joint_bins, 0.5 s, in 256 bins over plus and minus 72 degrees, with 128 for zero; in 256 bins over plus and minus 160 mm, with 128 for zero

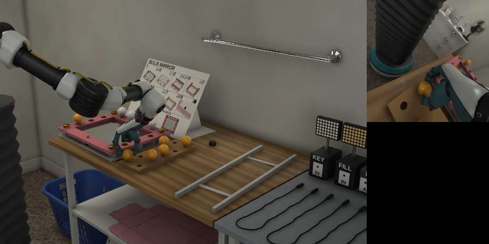R joints -4 61 84 98 -87 -99, 299 -474 56, 0 0 -100, 0 100 0, 40, tips 15 19 124, 24 74 125, 6 74 125, -10 40 66, -22 39 59. Torso joints 398. Base. Camera -1273 -1165 779, 90 27 -34, 29 -96 -1

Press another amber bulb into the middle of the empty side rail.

128 128 128 128 128 128 70 128 132 128 128 121 128 128 123 128 128 128 128 128 128 128 128 128 128 128
